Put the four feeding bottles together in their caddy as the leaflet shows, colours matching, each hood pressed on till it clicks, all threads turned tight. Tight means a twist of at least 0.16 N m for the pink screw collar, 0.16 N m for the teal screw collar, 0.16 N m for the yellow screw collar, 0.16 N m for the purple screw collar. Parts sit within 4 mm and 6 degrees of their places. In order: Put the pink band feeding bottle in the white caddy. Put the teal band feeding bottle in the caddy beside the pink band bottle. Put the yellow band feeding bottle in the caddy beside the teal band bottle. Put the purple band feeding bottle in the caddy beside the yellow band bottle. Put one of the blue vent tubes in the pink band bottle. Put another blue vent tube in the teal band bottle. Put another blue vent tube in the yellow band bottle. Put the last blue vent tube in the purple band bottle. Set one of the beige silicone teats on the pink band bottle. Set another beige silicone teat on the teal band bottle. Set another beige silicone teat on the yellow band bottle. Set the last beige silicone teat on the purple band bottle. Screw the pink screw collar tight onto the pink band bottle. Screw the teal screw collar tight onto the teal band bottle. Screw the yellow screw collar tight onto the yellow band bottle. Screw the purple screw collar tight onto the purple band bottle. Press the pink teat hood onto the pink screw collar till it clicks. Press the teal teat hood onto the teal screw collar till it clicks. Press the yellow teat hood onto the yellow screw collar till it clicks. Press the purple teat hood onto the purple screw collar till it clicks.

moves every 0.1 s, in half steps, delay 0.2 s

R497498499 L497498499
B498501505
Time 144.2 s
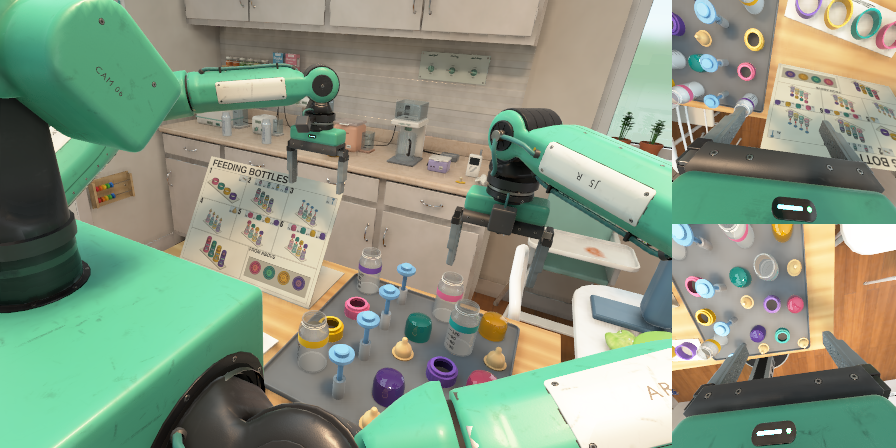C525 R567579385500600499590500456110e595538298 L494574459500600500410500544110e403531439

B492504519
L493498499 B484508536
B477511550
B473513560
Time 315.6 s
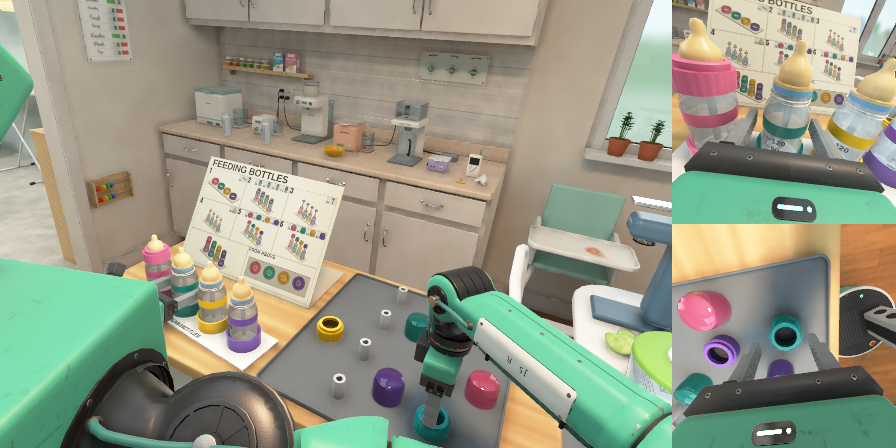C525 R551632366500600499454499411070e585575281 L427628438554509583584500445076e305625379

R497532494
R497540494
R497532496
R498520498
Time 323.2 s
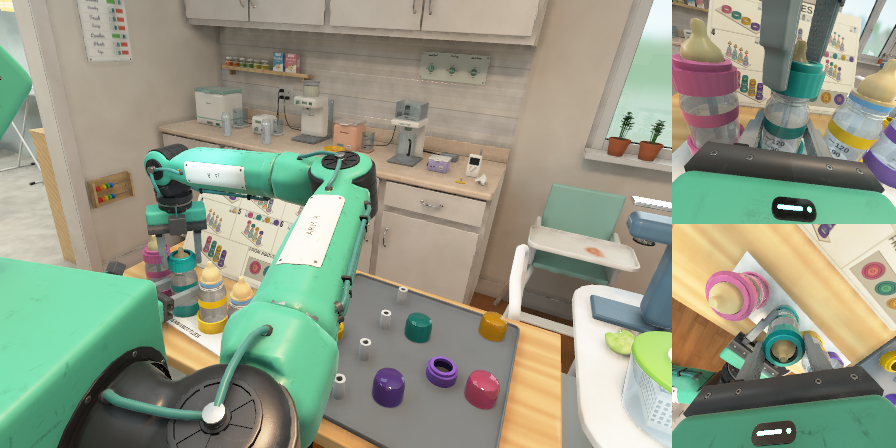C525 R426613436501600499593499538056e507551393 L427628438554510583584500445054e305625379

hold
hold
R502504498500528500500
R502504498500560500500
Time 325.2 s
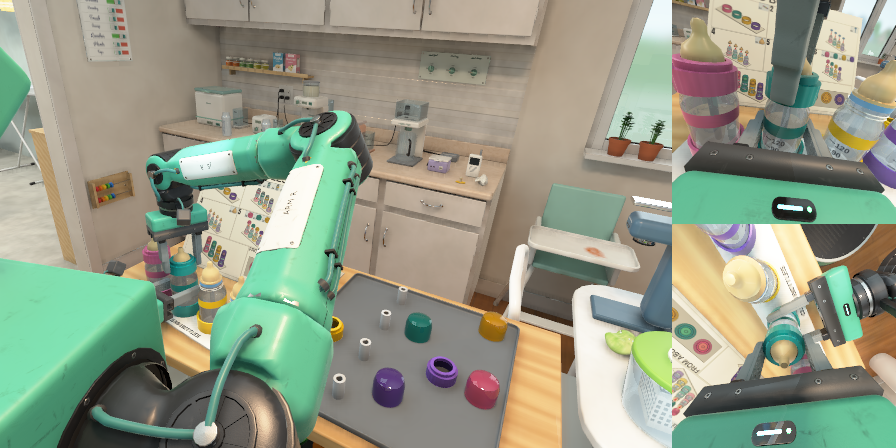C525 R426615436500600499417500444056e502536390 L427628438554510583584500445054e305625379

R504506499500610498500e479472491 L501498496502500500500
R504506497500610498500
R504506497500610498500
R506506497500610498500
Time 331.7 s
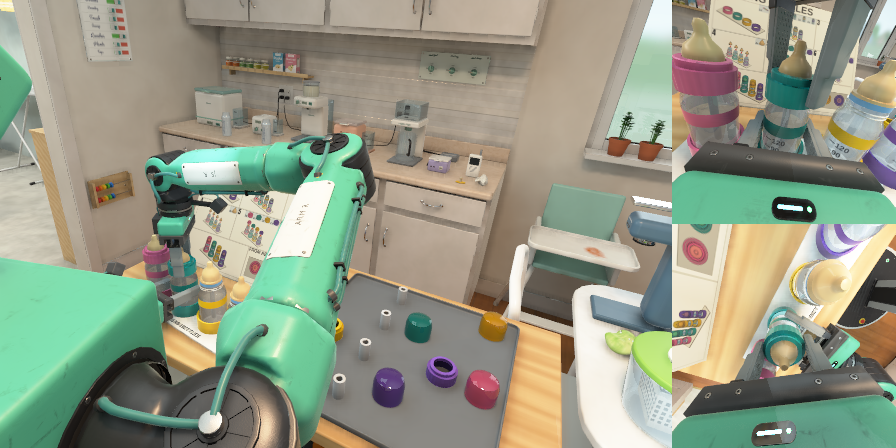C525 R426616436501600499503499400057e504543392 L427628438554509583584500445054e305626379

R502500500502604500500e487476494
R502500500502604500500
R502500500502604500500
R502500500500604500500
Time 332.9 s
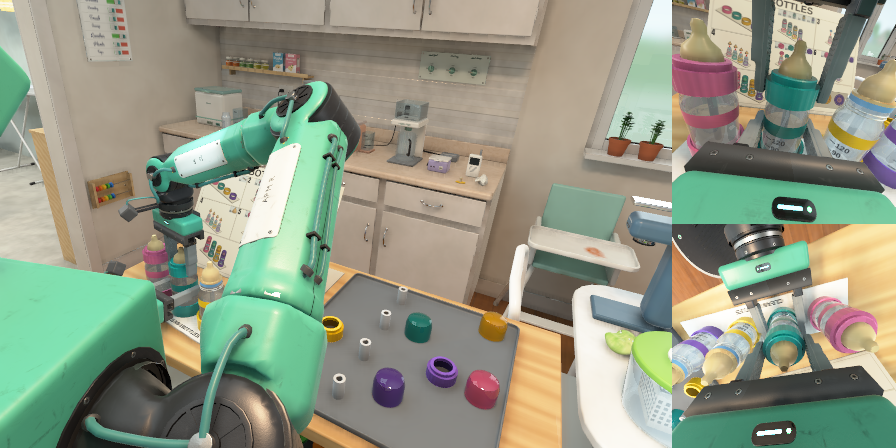C525 R425616436500600499426500568057e496526386 L427628438555509583584500445054e305625379

R502500498500542500500
R502500498500518500500
hold
hold
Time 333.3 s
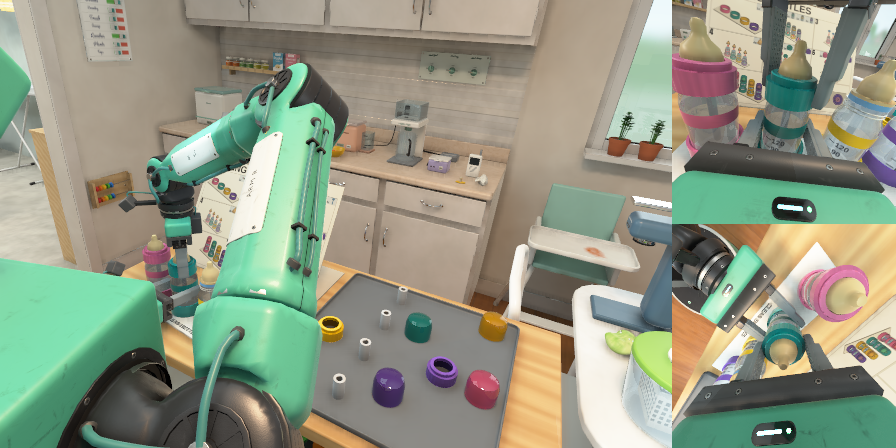C525 R426616436500600499466501594057e491521384 L427628438556509582583500444054e304625379

R502500500500506500514 L502498498500494500522
hold
hold
hold
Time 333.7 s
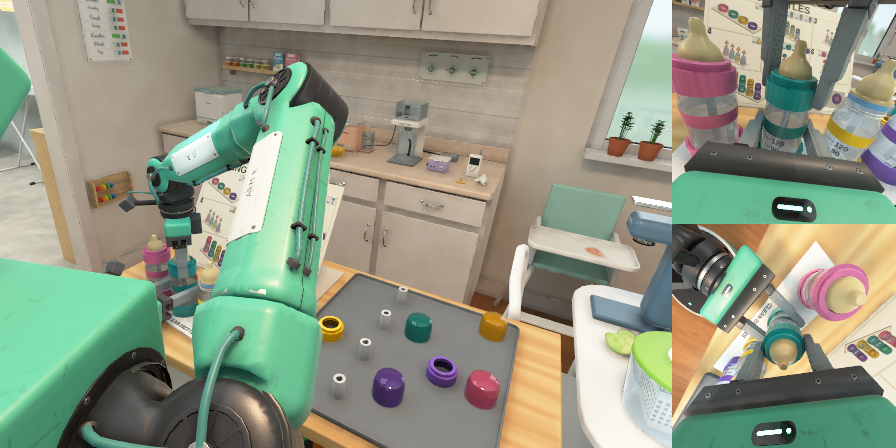C525 R426616436500600499467501594067e491521384 L427628438557509582582500443054e304625379

R501494496 L499496496
R501482496 L492496487
R502462498 L484496472
R504434497500496500500 L473494451
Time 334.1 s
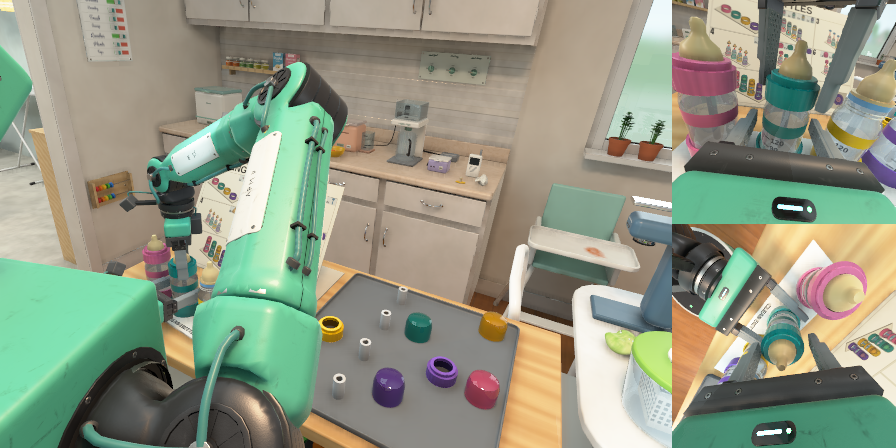C525 R426616436500600499469501595070e491521384 L427628438555509583583500445076e305625379

R512414496500490500500 L471492437e468492472
R535422491500474500500 L499492436
R559446488500454500500 L537496443
R575480486500442502500 L562498451
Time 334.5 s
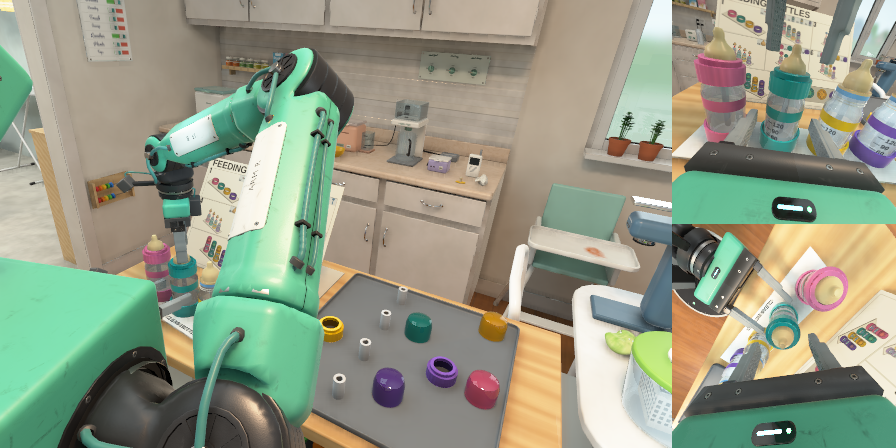C525 R426603436500600499466501594070e494516381 L421627429555509583584500445076e299624374

R579504485500436502500 L571500458
R576516484498434500500 L569500474e574538526
R576520484500434498500 L564500495
R576522484500434500500 L554504523
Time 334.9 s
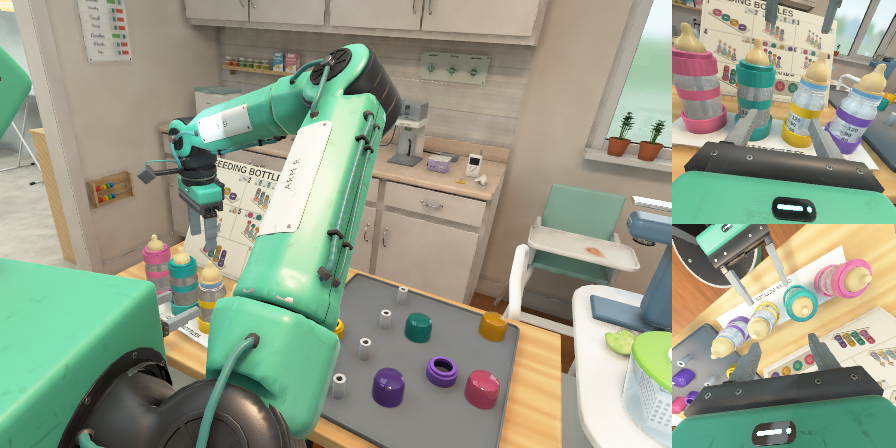C525 R441598433499600500432500573070e510515377 L432627418555509583584500445076e310634376

R576522484500434500500 L542504541
R576526484500436500500 L529502538
R576530484500436500500e568532481 L518500526
R578536483500434500500e566536481 L508500511
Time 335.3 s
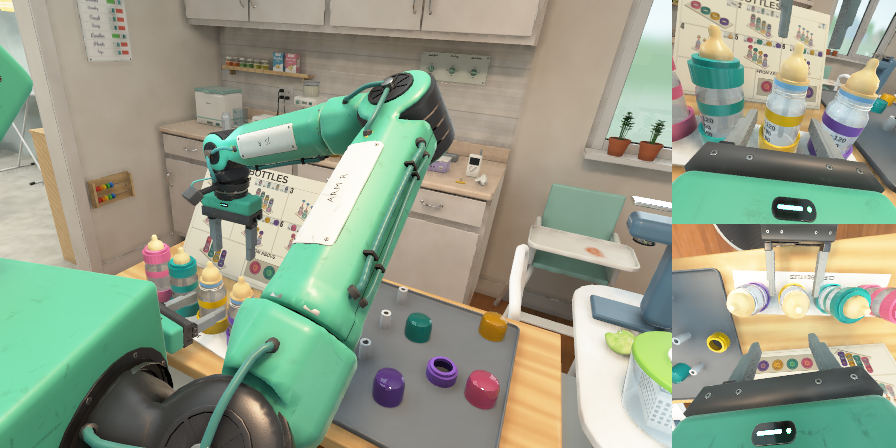C525 R455602430500600499407500537070e526521374 L443627421554509583584500445076e322638381

R576538484500434500500e564540479
R576540484500434500500e562542478
R576542484500434500500
R577540486500434500500
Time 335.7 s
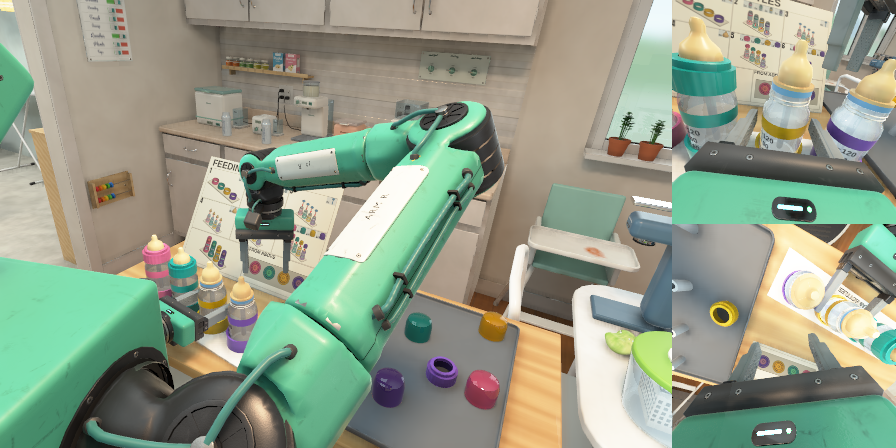C525 R474610427500600499401500483070e541528369 L446628426555509583584500445076e324637383

R576540484500434500500
R575540484500436500500 L500498498
R573542484502438500500e544534468
R565542487502444500500
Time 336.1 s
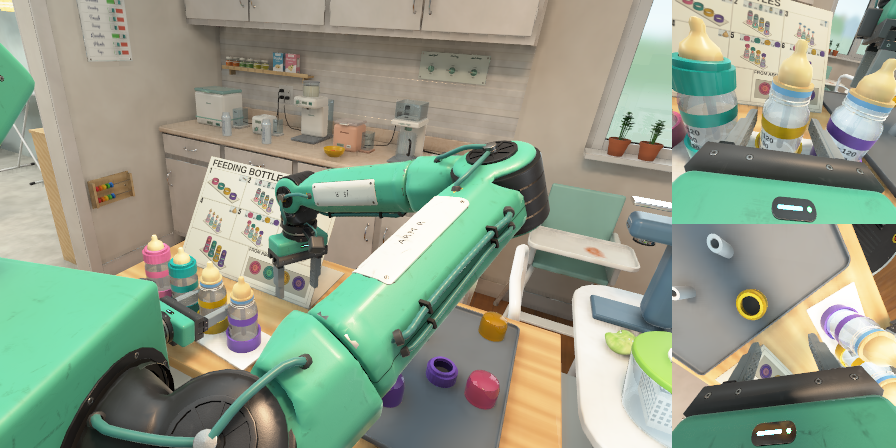C525 R491620424500600499422499438070e555538363 L446628426555509583584500445076e324637383

R553540489500452500500
R535534491500468500500
R520524495500484498500
R506510497500492498500
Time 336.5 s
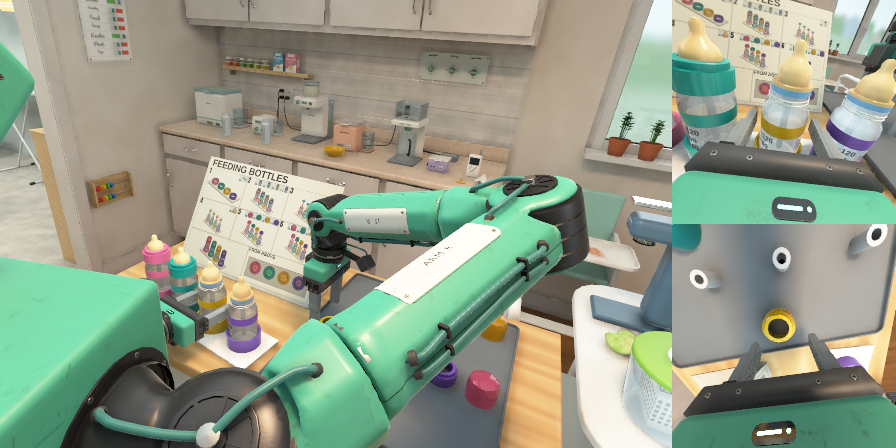C525 R505629421500600499454499411070e564545356 L446628426555509583584500445076e324637383

R500502498
hold
hold
hold
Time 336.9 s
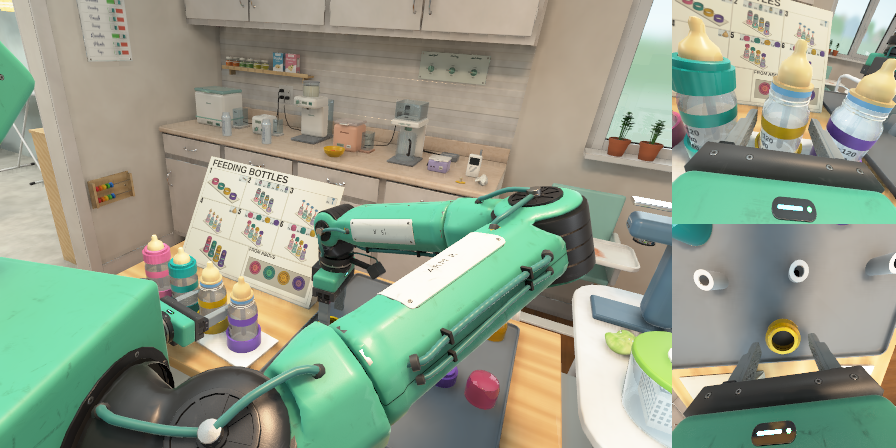C525 R508633420501600499462499408070e565547355 L446628426555509583584500445076e324637383

hold
R498498498
R494498499 L496498499
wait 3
R498508500 L498498498
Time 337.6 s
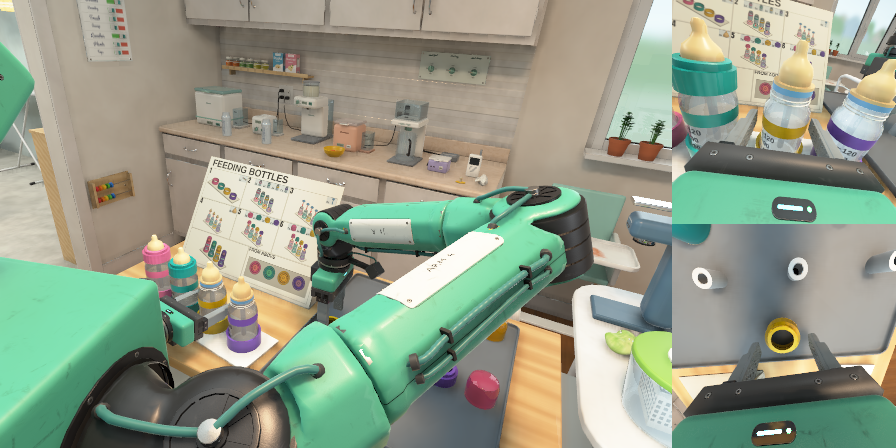C525 R507633421501600499461499408070e565547355 L446628426555509583584500445076e324637382

R498518502
R498528502 L496498501
R498532500
R498528498
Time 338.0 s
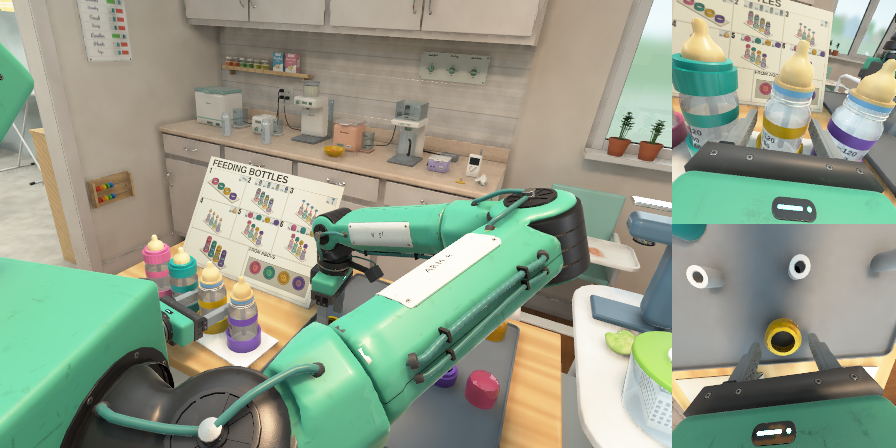C525 R507636421501600499461499408070e564548356 L446628426555509583584500445076e324637382

R500516498
R500506498
hold
hold
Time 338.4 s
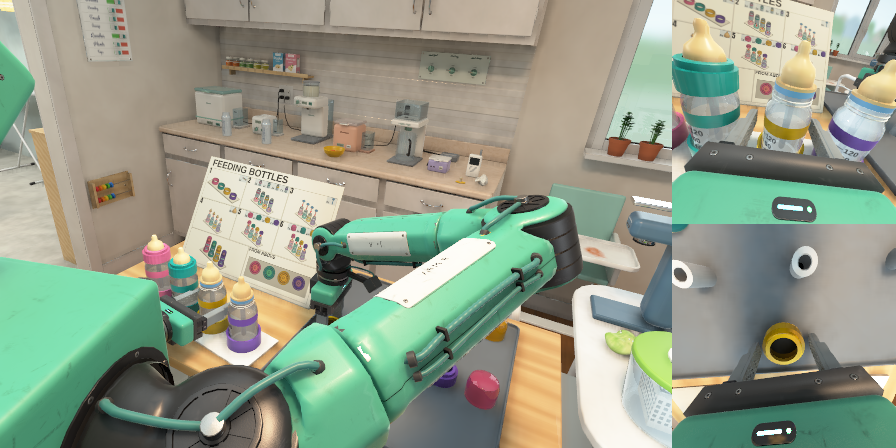C525 R507641421501600499461499408070e564551358 L445628426555509583584500445076e324637382

L500500498
hold
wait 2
R500498498500500500460 L498498498500500500460
R500498498500500500460 L498498498500500500460
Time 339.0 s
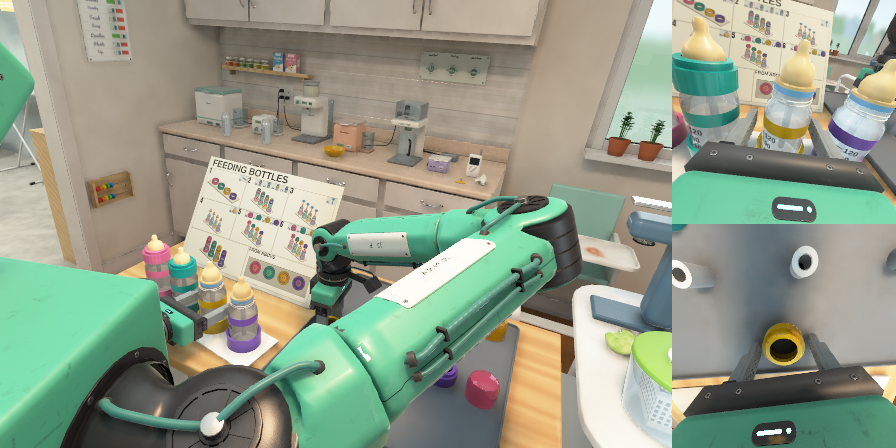C525 R507641421501600499461499408070e564551358 L446628426555509583584500445076e324637382

R498500498500500500460 L498498498500500500460
R498500498500500500490 L500498498500500500460
R498498498500500500490 L500498498500500500490
R498498498500500500490 L498498498500500500490
